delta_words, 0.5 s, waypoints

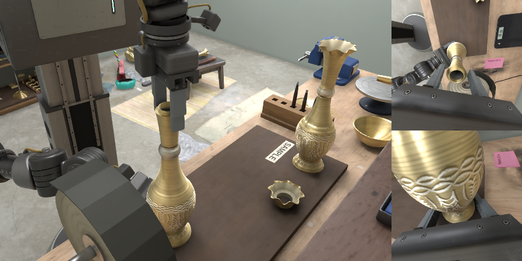R -40 561 484, 83 45 -32, -36 0 -93, 76. L -38 294 483, 0 100 0, 47 0 -88, 54. Camera 596, 1 56 83, 100 -2 0

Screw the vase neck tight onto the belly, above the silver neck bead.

R right 0 tipaway 0 close 10 L right 0 ccw 67
